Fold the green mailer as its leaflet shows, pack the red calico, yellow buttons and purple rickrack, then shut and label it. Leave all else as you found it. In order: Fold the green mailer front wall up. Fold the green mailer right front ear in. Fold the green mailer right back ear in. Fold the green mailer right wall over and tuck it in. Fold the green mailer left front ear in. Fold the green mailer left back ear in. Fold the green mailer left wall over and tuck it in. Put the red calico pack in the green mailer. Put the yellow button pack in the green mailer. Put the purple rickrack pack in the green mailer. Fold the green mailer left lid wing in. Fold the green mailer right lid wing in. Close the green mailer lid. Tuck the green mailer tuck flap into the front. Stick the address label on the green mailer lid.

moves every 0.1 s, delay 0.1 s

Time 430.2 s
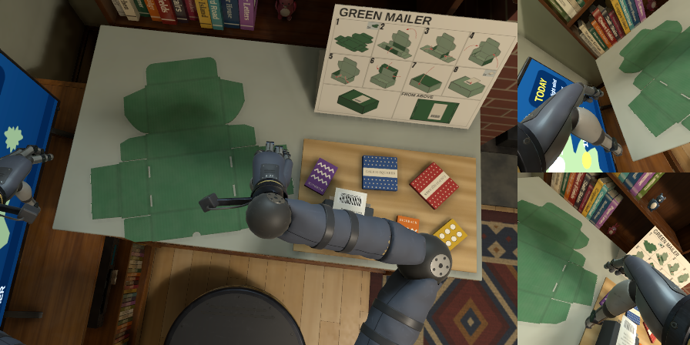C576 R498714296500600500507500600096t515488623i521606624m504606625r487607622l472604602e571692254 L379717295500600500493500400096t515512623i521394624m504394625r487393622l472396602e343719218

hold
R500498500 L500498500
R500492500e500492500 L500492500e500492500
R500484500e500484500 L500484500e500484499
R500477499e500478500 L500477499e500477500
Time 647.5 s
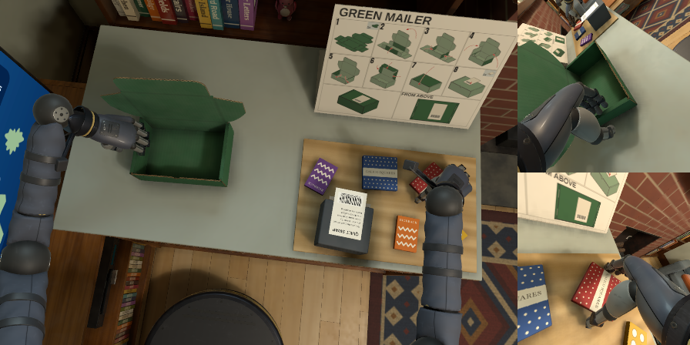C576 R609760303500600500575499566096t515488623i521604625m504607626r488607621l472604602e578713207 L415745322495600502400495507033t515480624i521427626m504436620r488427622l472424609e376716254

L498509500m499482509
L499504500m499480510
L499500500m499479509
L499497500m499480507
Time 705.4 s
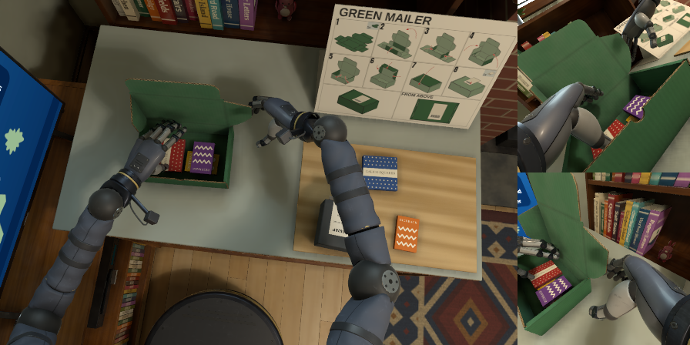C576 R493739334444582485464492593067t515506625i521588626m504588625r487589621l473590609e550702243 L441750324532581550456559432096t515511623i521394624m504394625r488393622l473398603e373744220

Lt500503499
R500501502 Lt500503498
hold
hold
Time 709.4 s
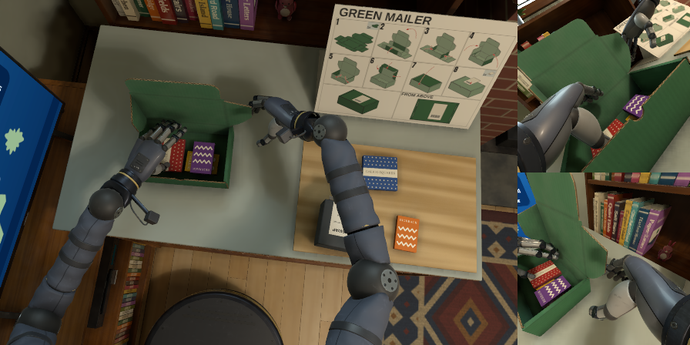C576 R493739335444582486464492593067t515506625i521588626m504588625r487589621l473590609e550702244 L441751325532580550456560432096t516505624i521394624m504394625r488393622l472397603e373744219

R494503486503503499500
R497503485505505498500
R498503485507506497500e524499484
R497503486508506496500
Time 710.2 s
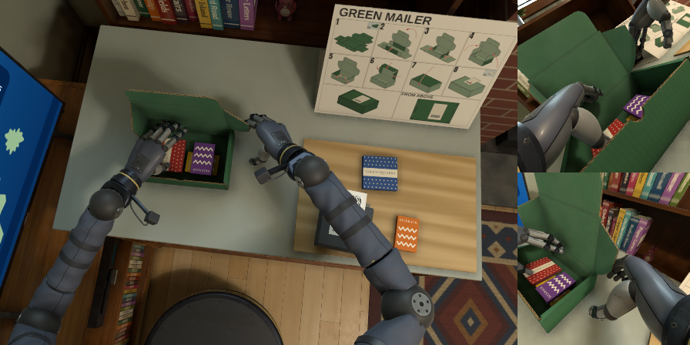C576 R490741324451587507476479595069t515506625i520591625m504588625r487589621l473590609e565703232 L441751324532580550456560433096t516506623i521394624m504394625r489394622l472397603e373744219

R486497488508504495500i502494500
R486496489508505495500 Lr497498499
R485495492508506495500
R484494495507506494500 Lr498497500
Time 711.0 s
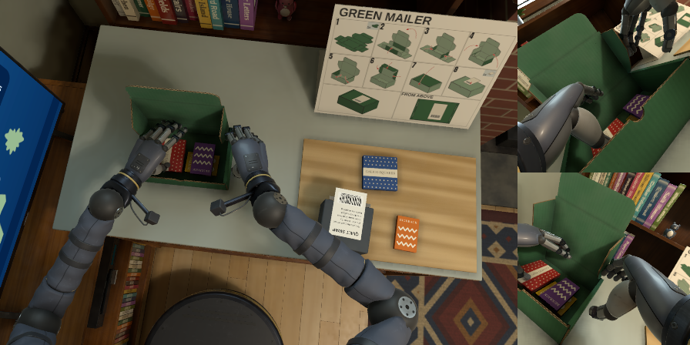C576 R479737318470589535488461591066t515506625i521584625m504588625r487589621l473590609e561713229 L441751324532580550456559433096t516505624i521394624m504394625r487394622l472397603e373744219

R482496505508506495500i501502500
R483497506507507495500i501504500
R484499507506508495500e476507511 Lr501500500
R485500509505509495500i501505500e475506511 Lr501501500
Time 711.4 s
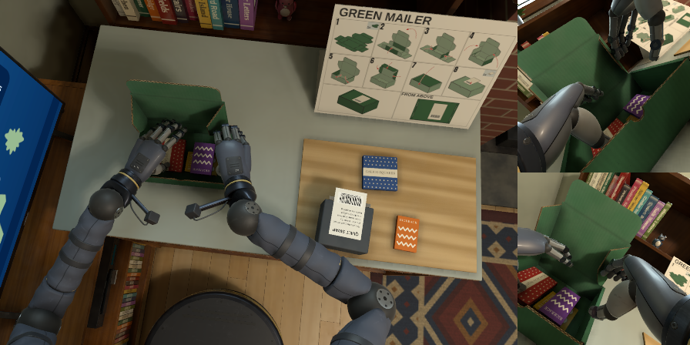C576 R472736319480586547494451587066t515505625i522585626m504588625r487589621l473590609e553718232 L441751325532580550456560432096t516505624i521394624m504394625r486391621l472397603e373744219

R486500510505509495500 Lr501502501
R487501509505509495500i500505499
R489501510506509495500
R490502511506509495500i500504499
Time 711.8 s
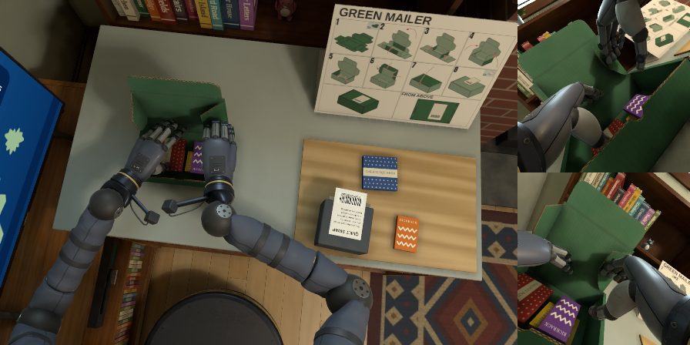C576 R467735323492583555501445583067t515505625i522587626m504588625r487589621l473590609e542721236 L441751325532580550457560433096t516505624i521394624m504394625r487393622l472397603e373744219

R491504511506508495500i500504500
R492504511505508496500i500504500
R494503512504506497500
R496502511502503498500
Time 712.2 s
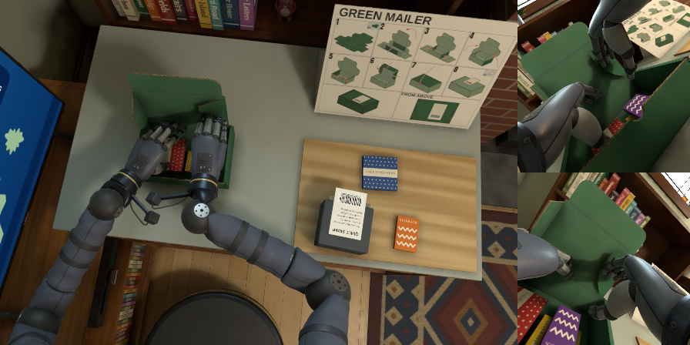C576 R464736327504578562507438578068t515505625i521589625m504588625r487589621l473590609e532723238 L441751325532580550457560433096t516505624i521394624m504394625r487393622l472397603e373744219

R499501507i500502500
hold
Ri500501500
hold
hold
Ri500501500
hold
Lt500504499
hold
Ri501500500
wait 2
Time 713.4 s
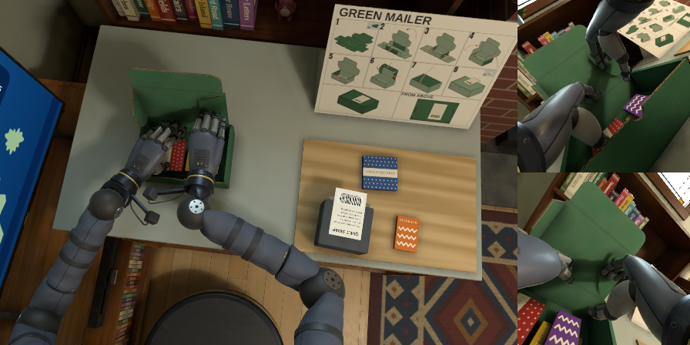C576 R464736330506578563508437577068t515505625i521589625m504588625r487589621l473590609e529723239 L441751325532580550457560433096t516504623i521394624m504394625r487393622l472397603e373744219

hold
hold
Ri499500500
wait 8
R501501500i501500500
R503500494498497502500 Lt501504499
R507499488495494503500
R511498486493491505500e529496494
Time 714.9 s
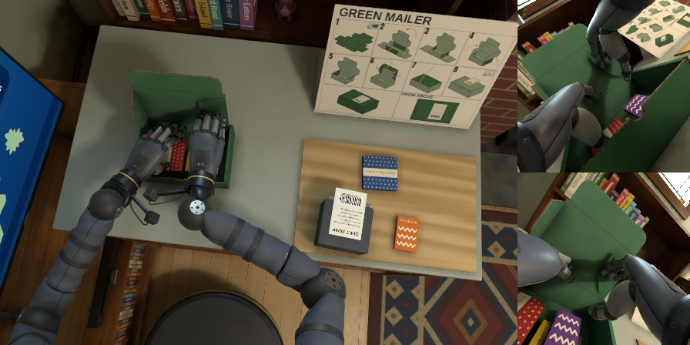C576 R464736328505578562507438578067t515505625i521588625m504588625r487589621l473590609e530723239 L441751325532580550457560433095t516504623i521394624m504394625r487393622l472397603e373744219

R513498487492489506500e533493493
R515499489492488506500e535491491
R517500490491487506500
R520501492491488507500i499501500 L500505500
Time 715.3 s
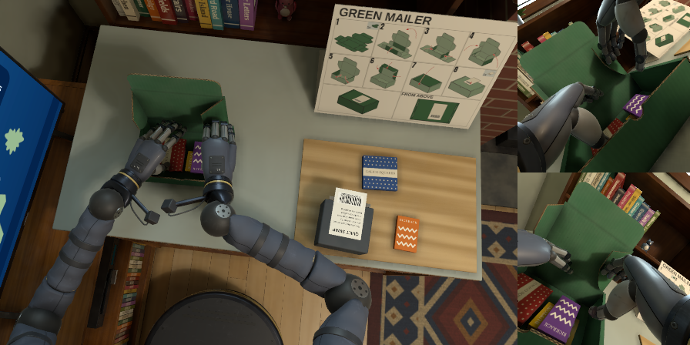C576 R468736323492583554500445584067t515505625i522588625m504588625r487589621l473590609e543721235 L441751325532580550457560433096t516504623i521394624m504394625r487393622l472397603e373744219

R522503493491488508500
R525505495490489508500
R528503496489490508500
R528501498489491507500
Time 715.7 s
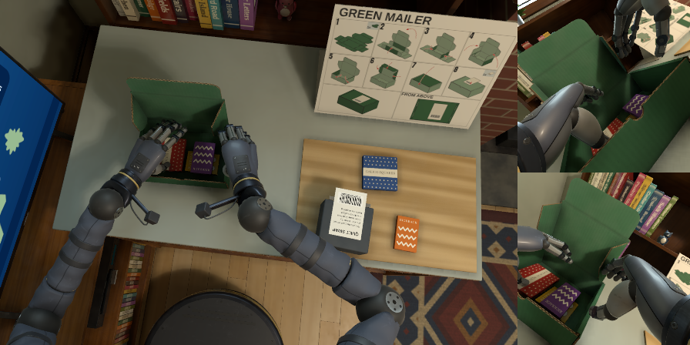C576 R477737318473588538489458590068t515505625i521588625m504588625r487589621l473590609e558715230 L441751325532580550457560433096t516504623i521394624m504394625r487393622l472397603e373744219

R526498499491492507500
R516498500
R506499500498498502500
hold
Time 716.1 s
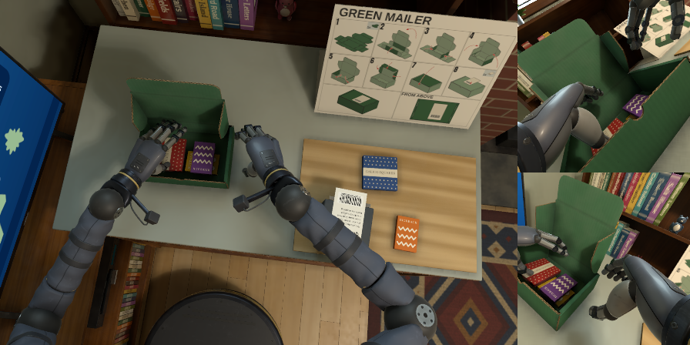C576 R486736317461589525483467593068t515505625i521588625m504588625r487589621l473590609e568707227 L441751325532580550457560433096t516504623i521394624m504394625r487393622l472397603e373744219

hold
hold
hold
hold
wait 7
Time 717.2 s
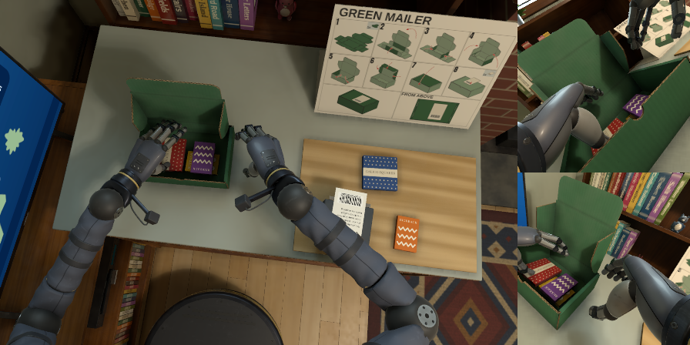C576 R487736317461589523482468593068t515505625i521588625m504588625r487589621l473590609e568707227 L441751325532580550457560433095t517504623i521394624m504394625r487393622l472397603e373744219

hold
hold
hold
Lt501504500
hold
hold
Lt501504499
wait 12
Lt502504499
hold
hold
hold
R498501500497503502500t500495500i500504500m500505500r500504500l500504498 L500490494t499494503i500508501m500504500r500504500l500504502
R496502500493506504500t500492500i500507500m500508500r500507500l500507497 L500473488t498484502i500516501m500512500r500512500l500510505
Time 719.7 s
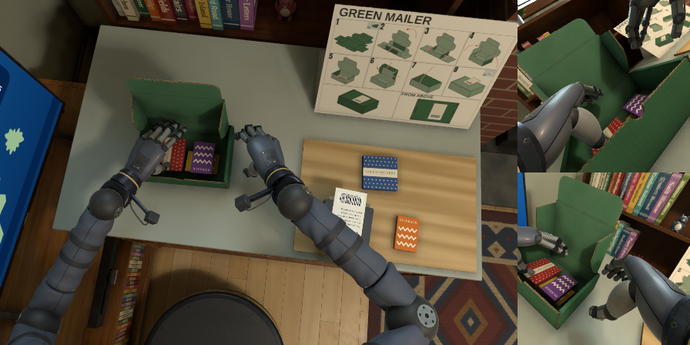C576 R487736317460589523483468593068t515505625i521588625m504588625r487589621l473590609e568707227 L441751324532580550456560432096t517505623i521394624m504394625r487393622l472397603e373744219

R494502500490507506500e494500506 L500456483t498484502l500510505
R494501500488509508500e494499507 L499449480500499500500t499491500i500512500m500512500r500511499l500511504
R494502500487510509500l499503499 L499445482499495500500t499495499i500512500m500512500r500511500l500511502
R493503500487510509500 L500444486498490501500t499495499i500513500m500512500r500511500l500511501
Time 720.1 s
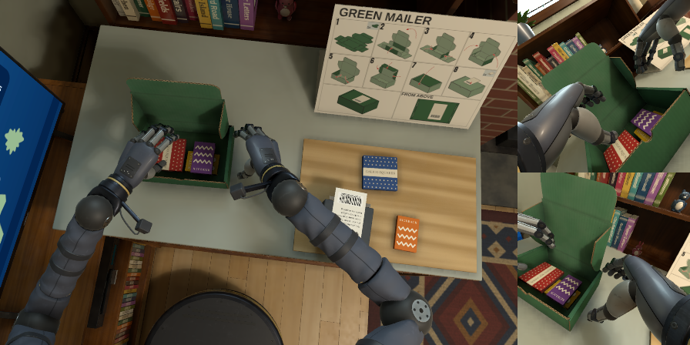C576 R485737316455588516494479598083t515498625i521595625m504596625r487596621l473595607e566707229 L441736318532580551457560432067t516490625i521410625m504406625r487405622l473408608e372744219

R494503501487510508500 L501444489498486501500t500493499i500512500m500512500r500512500l500511500
R493504500487509508500 L502443493498485501500t500491500i500505500m500512500r500512500l500508500
R490512500491507506500 L505445504497486502500t500498500i500505500m500507500r500511500l500504500
R488519500495504503500 L509448516497488503500t500498500m500505500r500505500l500502500e530467555
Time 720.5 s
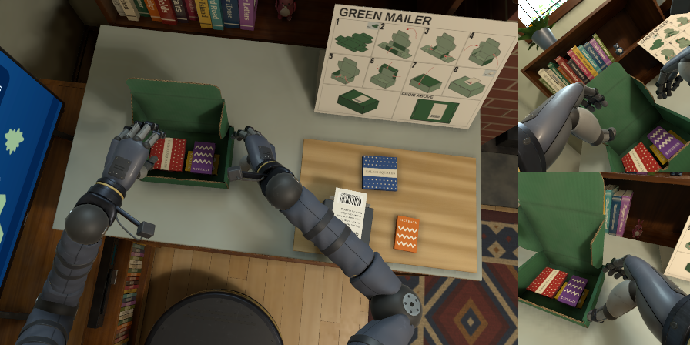C576 R481739316444583506511501599083t515497625i521595625m504596625r487596621l472597606e562709231 L441709313521582553471557423043t515482624i521425625m504423626r487422622l473423610e382743229

R491519501498502501500 L513454529497491504500t500501500i499500500m500501500r500503500e521457555
R496514501 L516460538497494504500t500496500i500501500m500502500e513450550
R499511500500500500500 L517465542497495504500t500498500m500502500e509448544
R500511499i500501500 L516470541498495503500t500495499i500503499e506449536
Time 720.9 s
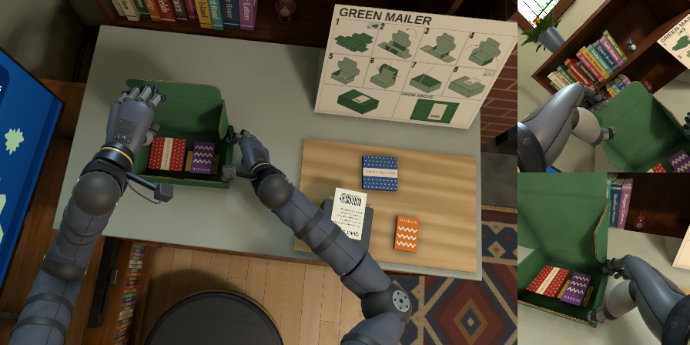C576 R477745317443582505514503599083t516497625i521595625m504596625r487596621l472597606e558713232 L446690326509585551478552417040t515481624i521426625m504426626r487426622l473424609e392726251

L514489535499497502500t501489498i500506499m500504499e505467521
Rt498501500 L511508528499499501500t500499500i500500501m500501500e501485508
Rt497501500i498501500 L506514517t500502501i500498501e498497502
Rt496501500 L501506507501500500500
